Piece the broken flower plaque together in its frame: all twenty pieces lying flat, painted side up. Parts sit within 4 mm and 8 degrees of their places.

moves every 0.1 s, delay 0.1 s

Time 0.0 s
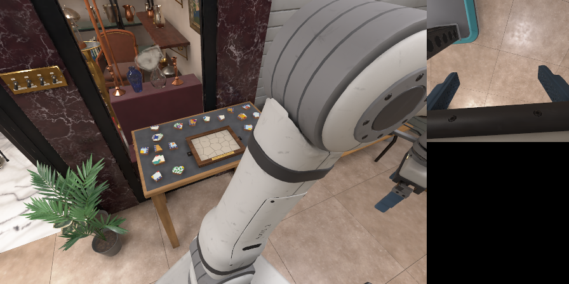C545 R612607315499600500572501569110e529516287 E457545

hold
B500500498
B499500491
B499500481
B498500468
B497501456
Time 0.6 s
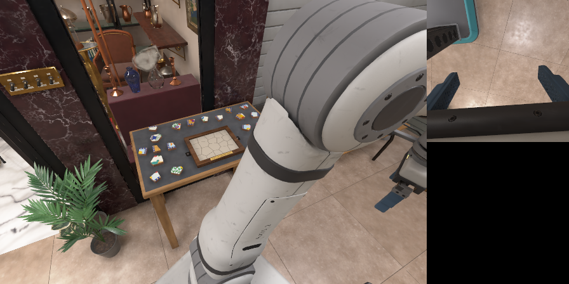C545 R612607315499600500572501569110e529516286 E457545

R501500499 B496501444
B496501432
R500500499 B496502422
B495503413
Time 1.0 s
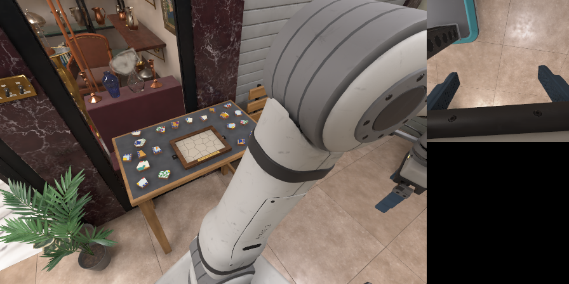C545 R612607315499600500572501569110e529516286 E457545

R500500499 B495504406
B495505401
B494507394
R500500500 B492510392
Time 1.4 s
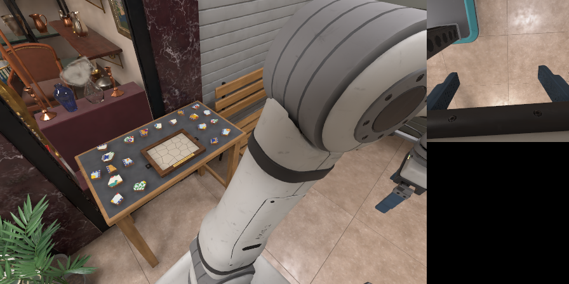C545 R612608314499600500572501569110e529516286 E457545

B493509391
R500500501500501500500 B495510389
R500501503 B492516400
B493515404
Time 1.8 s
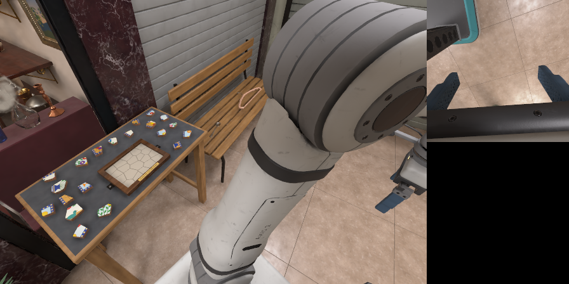C545 R612607315499600500573501569110e529516287 E457545

B496514403
B494520413
B492522421
B493520419
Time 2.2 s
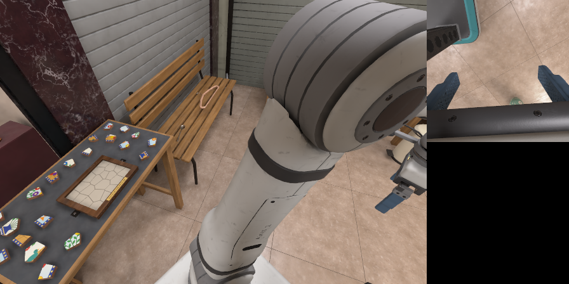C545 R612607315499600501573500569110e530516289 E457545

R501502507 B491524427
B489527444
R499498495 B494523456
R500502508499499500500 B495525462
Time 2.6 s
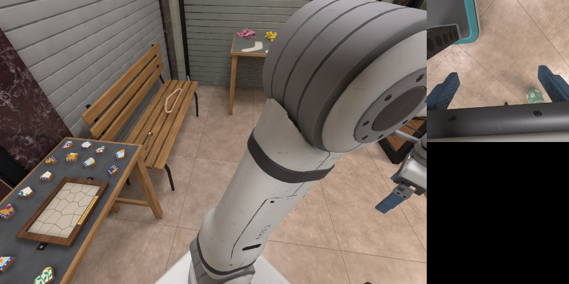C545 R612607314499600500573500569110e529516287 E457545

B496528473
R498498495 B498527478
R499500503 B499528482
B500529491
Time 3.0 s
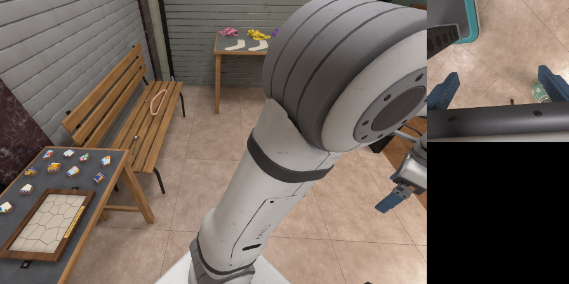C545 R611608315499600500572501569110e529516286 E457545

B507529497
B516529501
B526527495
B535525492
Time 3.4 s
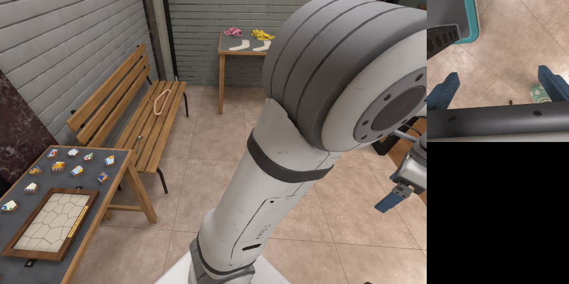C545 R611607315499600500572501569110e529516287 E457545

R500500501 B542524494
B548523496
B553522498
B557521499
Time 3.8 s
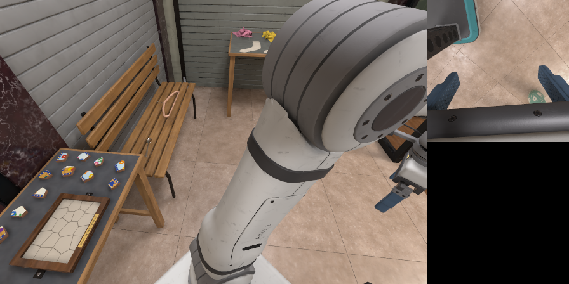C545 R611607315499600500572501569110e529516287 E457545

B558520500
B558519501
R500500500 B556518501
B553518500
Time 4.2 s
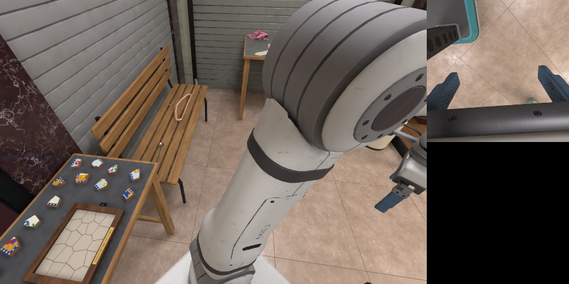C545 R611607315499600500572501569110e529516286 E457545

B548517499
B541517498
B533516495
B525516492
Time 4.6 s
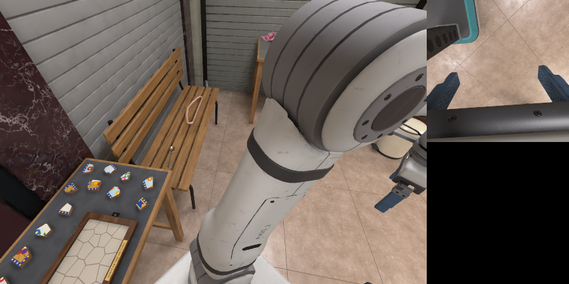C545 R611607315499600500572501569110e529516286 E457545

R501500500 B516516489
hold
hold
hold
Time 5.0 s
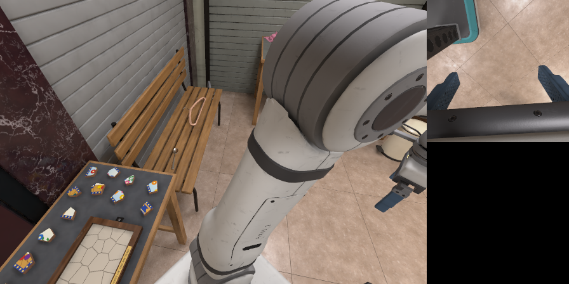C545 R612607315499600500572501569110e529516287 E457545

hold
hold
hold
hold
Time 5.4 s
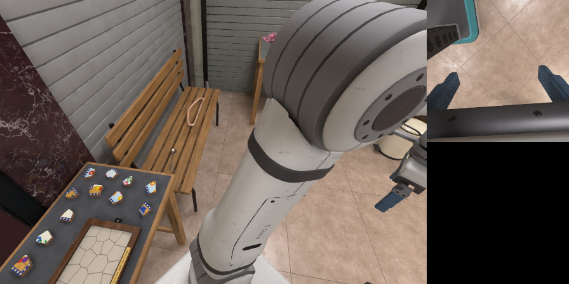C545 R612607315499600500572501569110e529516287 E457545

hold
hold
B500500500 E503500
E518503
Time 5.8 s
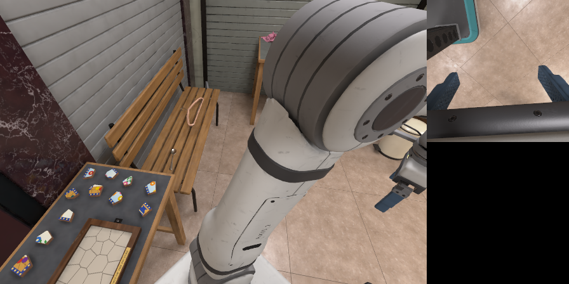C545 R612607315499600500572501569110e529516287 E457545

E544508
E578514
E610519
E635524
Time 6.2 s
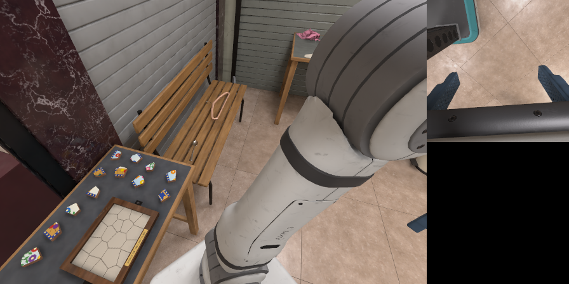C548 R630606285499600500588501548110e543515279 E472547

E649526
E652527
E642525
E622521
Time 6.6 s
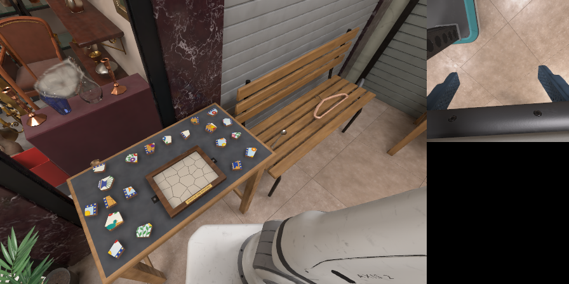C554 R639604202499600501599501487110e565513248 E508554

E591516
E555509
hold
hold
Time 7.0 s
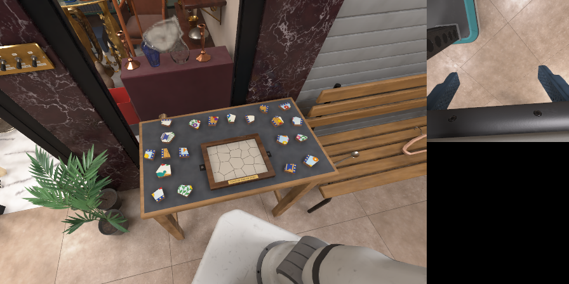C557 R624603163499600501591501458110e567512230 E526557

hold
hold
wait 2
R502501503500500500460
R506502508500499500460
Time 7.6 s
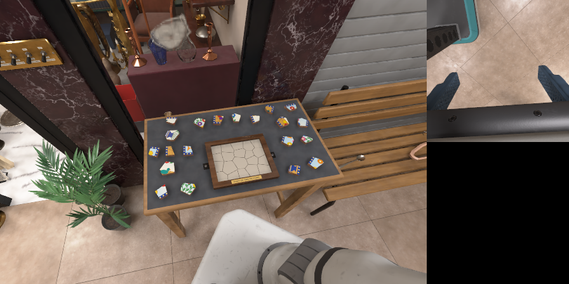C557 R623603162499600501590501457110e567512229 E526557

R513504518500498500460
R521507528500497500467
R527510540500496500500
R529514548500495500500
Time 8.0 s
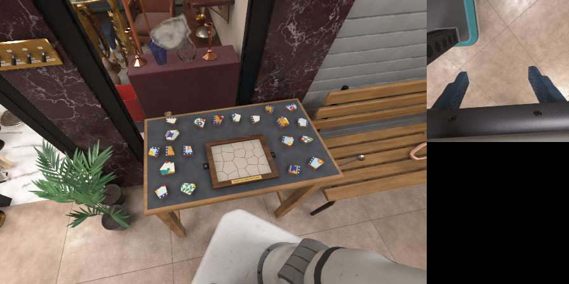C557 R631606174499600501592501460074e568512232 E526557

R529515552500495499500
R528516554501495499500
R525516555501495500500
R523516557501495500500
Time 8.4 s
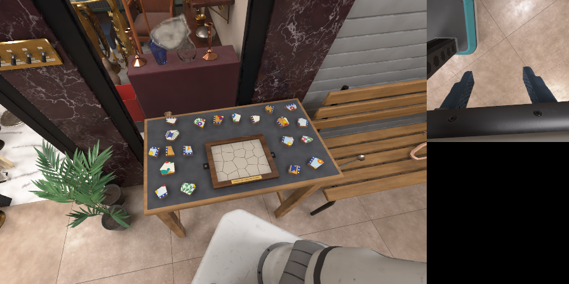C557 R642613196499600500594501467068e570511237 E526557

R520516558501495499500
R517517559501495499500
R515517559500495500500
R513516560500495500500
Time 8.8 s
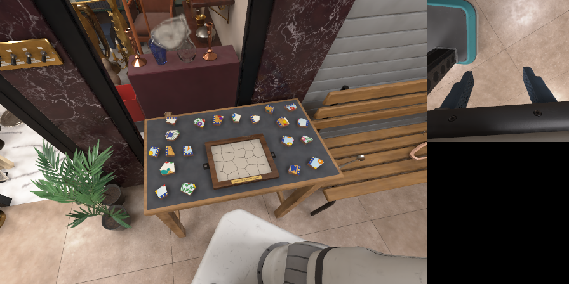C557 R649620220499600500597501474068e573512241 E526557

R510516560501495499500
R506516560501495499500
R504516561501495500500
R502516562501495500500
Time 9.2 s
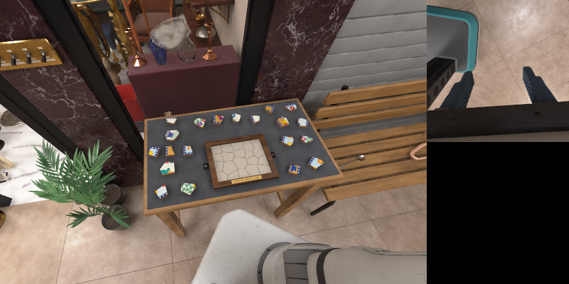C557 R652626245500600500598500481068e577512246 E526557

R499517561501495500500
R496516561501495500500
R493516561501495500500
R491517561501495500500
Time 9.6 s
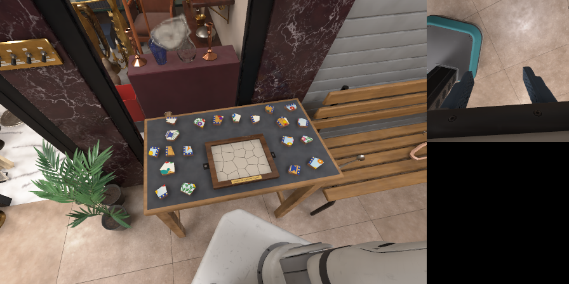C557 R650633271499600500599501489068e581514254 E526557

R488517560501495500500
R485516559501495500500
R482516558501495500500
R480516558501495500500
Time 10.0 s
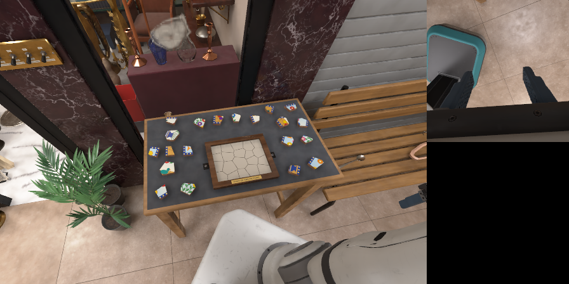C557 R644640295500600500600500496068e585516264 E526557

R478517557501495500500
R475516556501495500500
R472516554501495500500
R470516553501495500500
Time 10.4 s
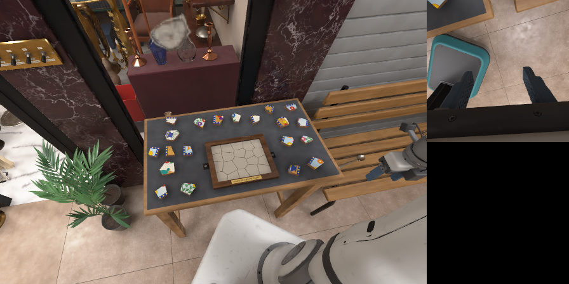C557 R633647318500600500600500503068e586520276 E526557

R468516552501495500500
R466516551501495500500
R463517549500494500500
R461517547500494500500
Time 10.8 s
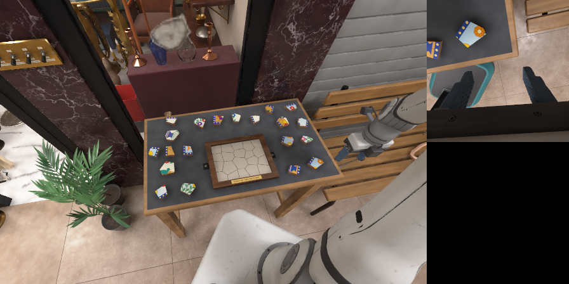C557 R619654339501600499599500511068e583524290 E526557

R459516545501495501500
R457516544501495501500
R455516541501495500500
R454516539500495500500
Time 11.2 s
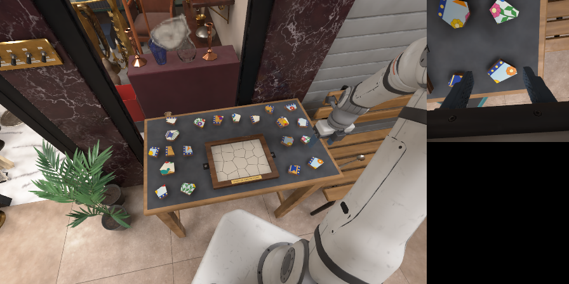C557 R600661357501600500598500518068e577530302 E526557

R457515534500496501500
R463514528501496501500
R474512518
R485509510501498500500
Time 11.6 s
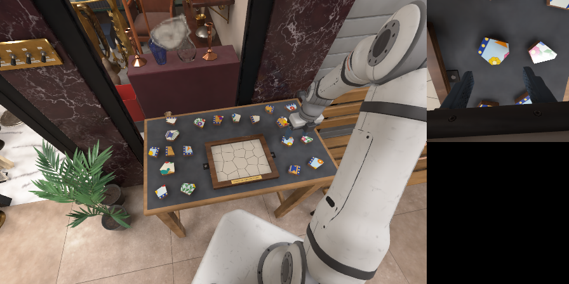C557 R585667368500600500597500523068e570535311 E526557

R494505504
hold
R500500500
R500500500
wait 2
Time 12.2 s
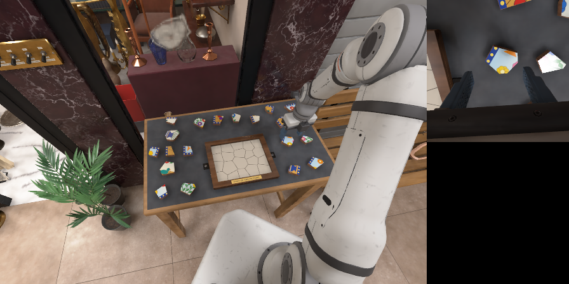C557 R583668370500600500597500524068e569536313 E526557

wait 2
R502501501
R503503501
R503508502
R502513502
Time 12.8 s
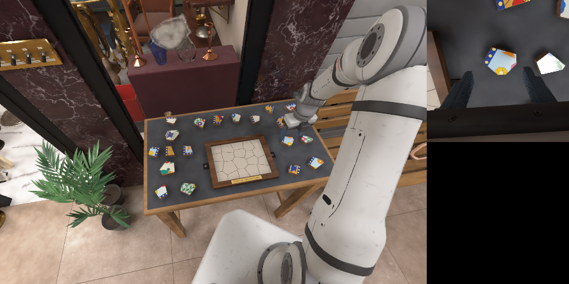C557 R584670370500600500597500524068e570538314 E526557

R501515501
R501513500
R501507500
hold
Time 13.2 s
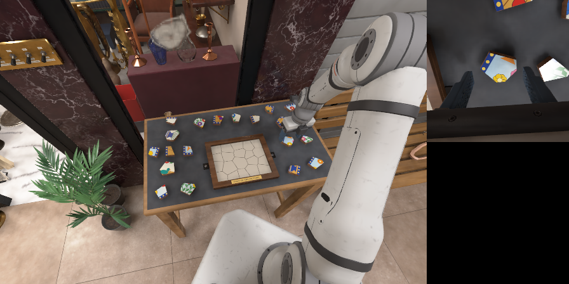C557 R585675370500600500597500524068e571541317 E526557

hold
hold
R500505499
R500510499
R500512500
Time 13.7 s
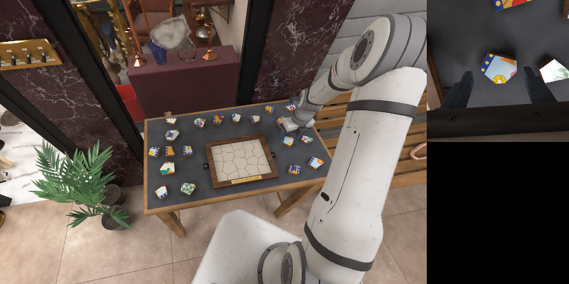C557 R585677370500600500597500524068e571542318 E526557

R500511500
R500508500
R500504500
hold
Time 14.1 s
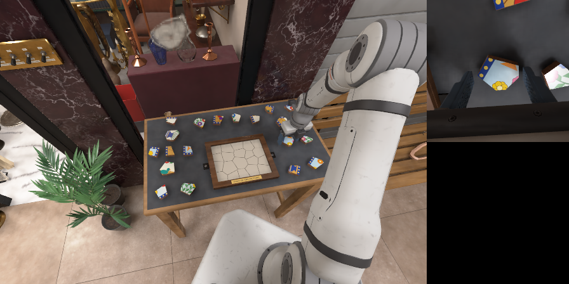C557 R585681370500600500597500524068e572544320 E526557

hold
R500500500500500500482
hold
hold
hold
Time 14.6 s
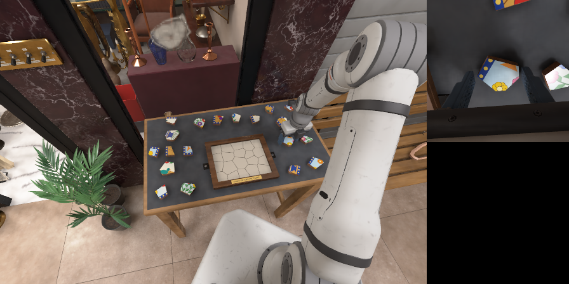C557 R585681370500600500597500524056e572544320 E526557

hold
hold
R500499500500500500493
R500499500500500500504
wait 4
R500489499
R499478499
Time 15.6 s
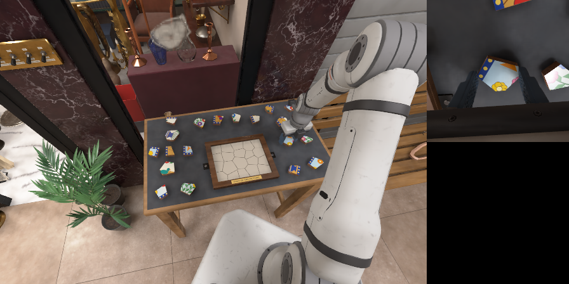C557 R585680370500600500597500524055e572543319 E526557

R496474499500502500500
R490478498499506500500
R478484497500514500500
R464489496500523500500
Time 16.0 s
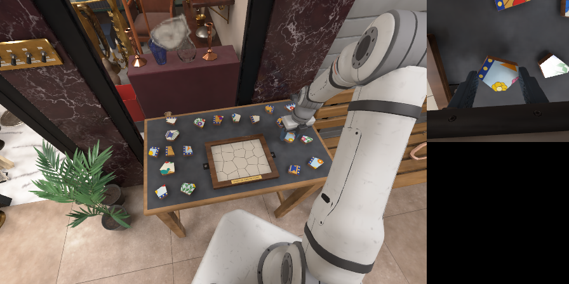C557 R582671370500600500598500518055e568537314 E526557

R452494494500530500500
R446499493500534501500
R444503492501536501500
R444504492501537501500
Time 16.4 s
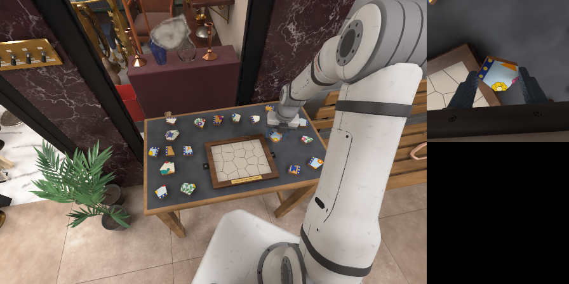C557 R562669367501600500597499474055e556534312 E526557

R449505493501533501500
R457505494500528501500
R472505496500519501500
R486504498500510500500
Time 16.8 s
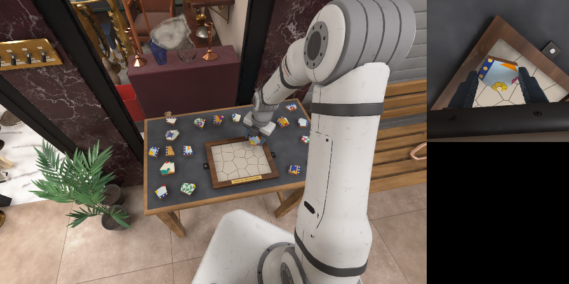C557 R542671364501600500576499435055e546535313 E526557

R495502499
hold
hold
hold
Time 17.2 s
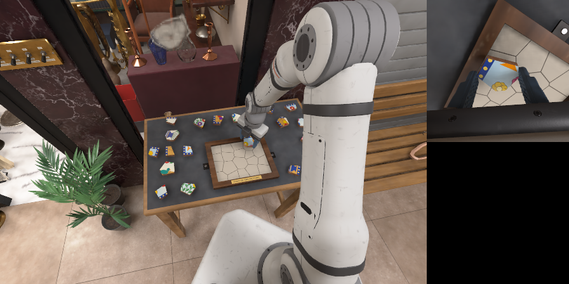C557 R540672364501600500573499431055e545535313 E526557

hold
R501501500
R502503499499500501500
R502505499
R501506500
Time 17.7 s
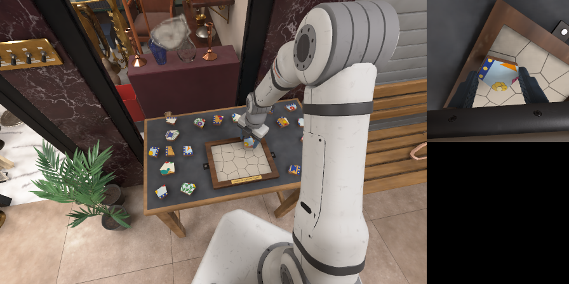C557 R541673364500600499573499431055e546536314 E526557

R500506500
R500505500
R500505500
R500505500
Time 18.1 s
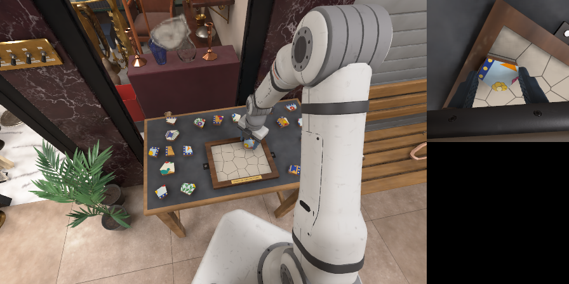C557 R541676364500600499573499431055e546537315 E526557

R499504500
R500503500
hold
hold
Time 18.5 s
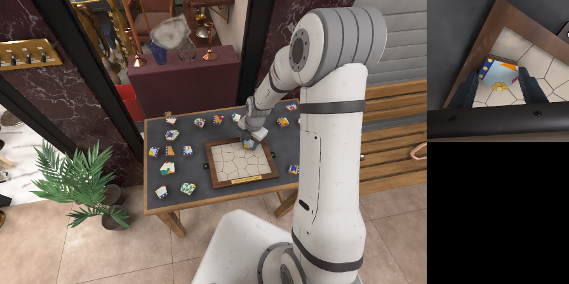C557 R541677364500600499573499431055e546538316 E526557

R500500499
hold
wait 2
R500500500500500500510
R500500500500500500506
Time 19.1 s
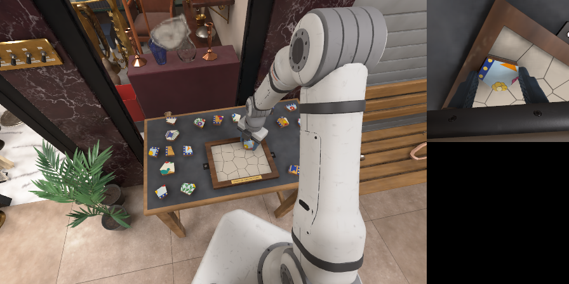C557 R541677364501600499573499431055e546538316 E526557

hold
hold
R500497500
R500489500
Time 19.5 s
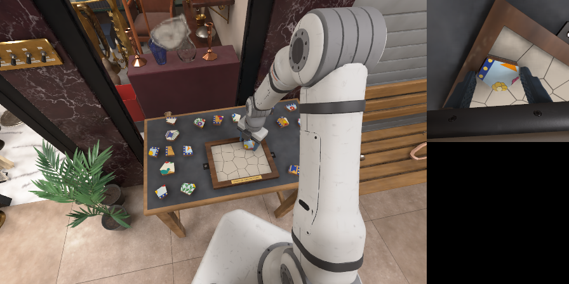C557 R541677364501600499573499431061e546538316 E526557

R497484500500501500496
R492484499500502500500
R482488498500504500500
R468493497500507500500
